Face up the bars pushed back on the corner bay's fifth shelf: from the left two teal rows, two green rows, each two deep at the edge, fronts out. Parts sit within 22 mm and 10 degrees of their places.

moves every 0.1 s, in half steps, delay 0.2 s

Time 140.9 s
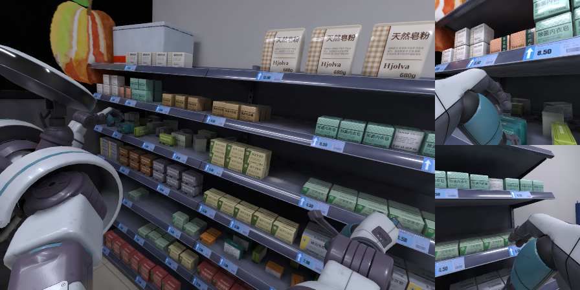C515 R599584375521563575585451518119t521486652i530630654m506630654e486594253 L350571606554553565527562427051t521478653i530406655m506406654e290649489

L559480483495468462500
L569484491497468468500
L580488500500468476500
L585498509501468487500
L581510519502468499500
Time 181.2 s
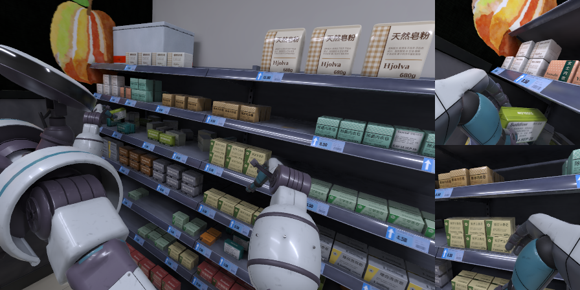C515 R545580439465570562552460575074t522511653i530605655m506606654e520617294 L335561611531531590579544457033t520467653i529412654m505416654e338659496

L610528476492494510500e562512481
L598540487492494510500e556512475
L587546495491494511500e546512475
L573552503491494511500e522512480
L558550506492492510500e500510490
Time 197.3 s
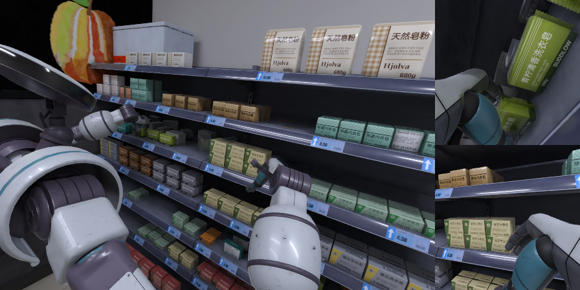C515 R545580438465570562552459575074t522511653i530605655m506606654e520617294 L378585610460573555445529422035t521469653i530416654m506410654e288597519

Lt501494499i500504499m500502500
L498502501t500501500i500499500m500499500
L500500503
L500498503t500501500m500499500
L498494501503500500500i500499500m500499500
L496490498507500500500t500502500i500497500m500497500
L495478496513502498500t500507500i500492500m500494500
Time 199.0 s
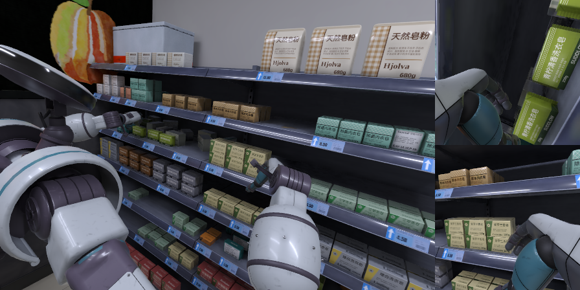C515 R545580438465570562552459575074t522511653i530605655m506606654e520617294 L372574602477552582441560446051t521478653i530406655m506406654e265590505

L507502468489526481500
L515502480484524477500
L518504495480522475500
L516508513479520473500
L511510526479518471500
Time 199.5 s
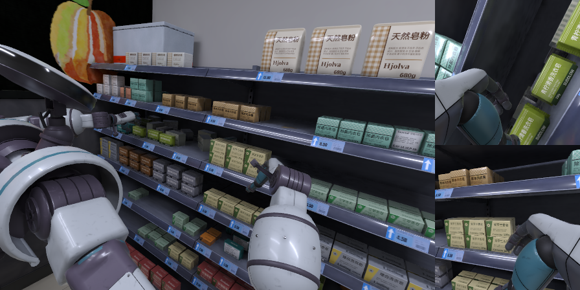C515 R545580438465570562552459575074t522511653i530605655m506606654e520617294 L374575594503558581440566456051t521478653i530406655m506407654e250572493

L504510534480514472500
L497506534482512478500
L494502526484508484500
L494500519488506489500
L497500510
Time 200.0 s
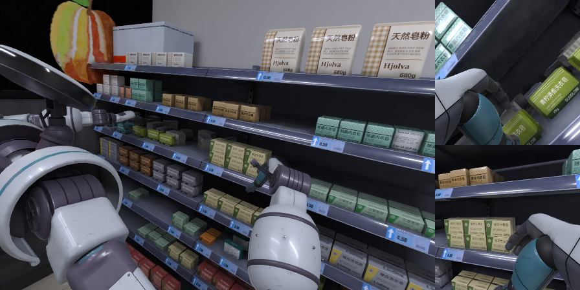C515 R545580439465570562552460575074t522511653i530605655m506606654e520617294 L377577600527568569448570451051t521478653i530406655m506407654e249570492

hold
L500500500499500498500
hold
hold
L499500506496502498500t500502500i500498500m500498500
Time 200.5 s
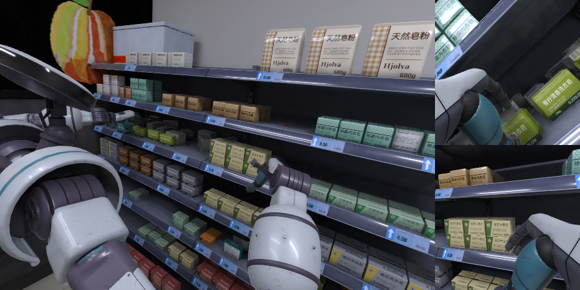C515 R545580438465570562552460575074t522511653i530605655m506606654e520617294 L377577602531570565450570449051t521478653i530406655m506407654e249570492

L498498511489504495500t500506500i500495500m500494500
L499496520483502493500i500495500
L498496526478502493500
L499502530476500497500
L499502530475500503500
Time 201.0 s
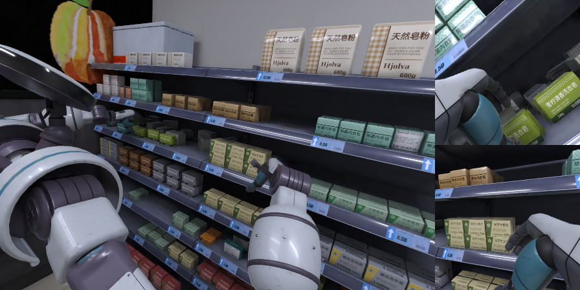C515 R545580438465570562552459575074t522511653i530605655m506606654e520617294 L377577604534574558451567444061t521483653i530402655m506401654e250572493

L504504524474500508500e543538541
L507506517476500512500
L506510513479500515500
L502516510479500515500
L502512506480500514500
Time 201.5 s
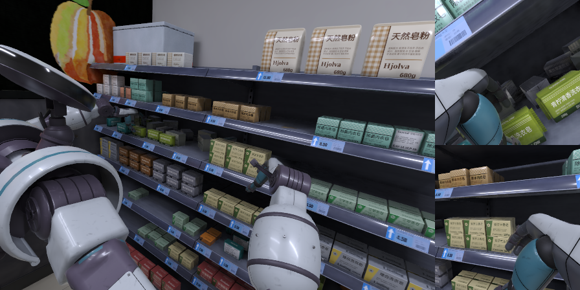C515 R545580439465570562552460575074t522511653i530605655m506606654e520617294 L377579609530586541448550431062t521483653i530401655m506401654e259581502

L501510502484500511500
hold
hold
hold
hold
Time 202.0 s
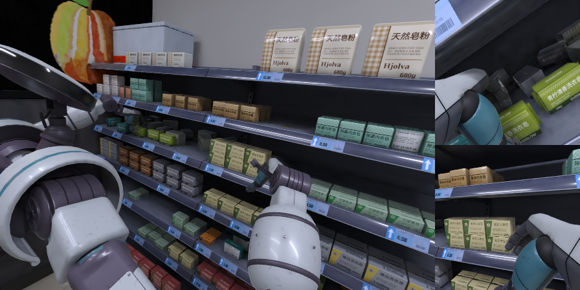C515 R545580439465570562552460575074t522511653i530605655m506606654e520617294 L377581610522593529444536426062t521483653i530401655m506401654e268585509

L500502500t500497500i500502500m500502500
L501504502t500494500i500505500m500505500
L501504502
L500504500t500496500i500505500m500505500
L500504500t500497500i500505500m500505500
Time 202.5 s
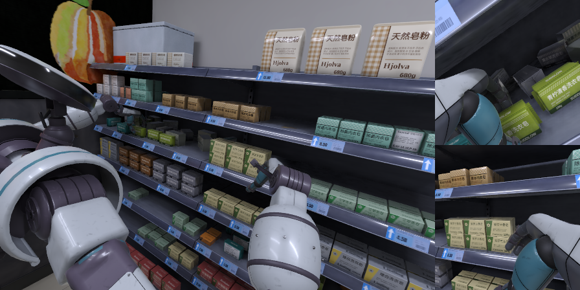C515 R545580438465570562552460575074t522511653i530605655m506606654e520617294 L377582610522593529444536426055t521479653i530404655m506404654e268585509

L500504500t500497500i500505500m499505500
Lt500497500i500505500m499505500
L500502500t500497500i500505500m500505500
Lt500497500i499500500m501500500
Lt500497500i500499500m500498500
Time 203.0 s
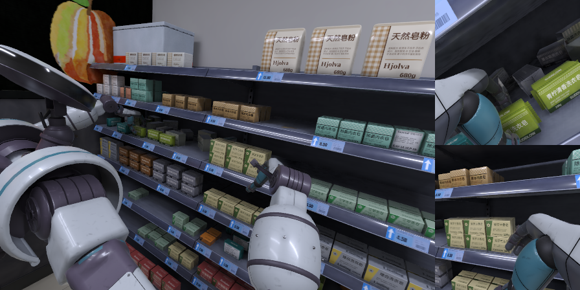C515 R545580438465570562552460575074t522511653i530605655m506606654e520617294 L377583610522593529444536426043t522475653i530411655m505411655e268586509

Lt500496500
Lt500497500i500504500m500502500
Lt501489498i500510498m500506499
L500498500t501480495i500515496m500509498
L498494497503500498500t502477494i500516496
L495490493507500495500t502476494i500516496m500508498
L491486491510500493500t502476494
